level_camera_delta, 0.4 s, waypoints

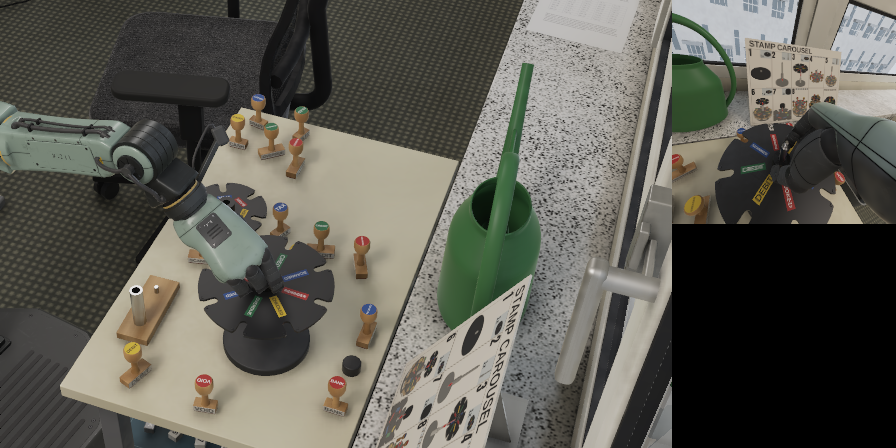R -55 1149 1059, 33 91 24, 59 0 -81, 12, tips 20 35 148, 21 77 149, 8 54 76, -13 51 68. Camera 2032, 3 70 71, 100 -4 0

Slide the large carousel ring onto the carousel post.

R499547500500500500488t500507498i501492498m500500500r500500500
